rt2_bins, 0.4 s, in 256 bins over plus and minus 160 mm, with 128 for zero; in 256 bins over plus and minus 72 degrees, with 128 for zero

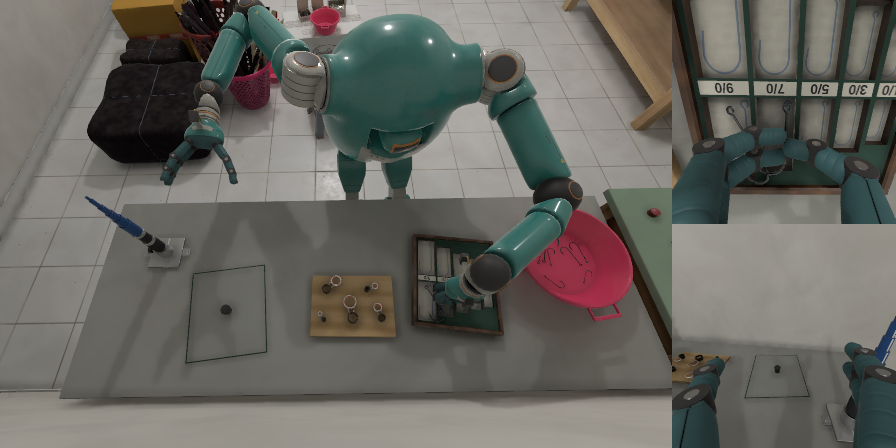R 266 -501 985, 99 -6 -14, -4 -99 12, 126, tips 0 -75 146, 12 74 147, -12 74 147. L 564 88 767, 1 0 -100, 25 97 1, 0, tips 0 8 129, 12 -6 130, -12 -6 130. Base. Camera 700 -221 1567, -43 4 -90, 10 99 -1

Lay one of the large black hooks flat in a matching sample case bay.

0 128 128 128 128 128 128 0 128 128 128 128 128 128 128 128 128 129 128 121 128 128 129 255 128 128 128 128 128 128 128 128 128 128 128 128
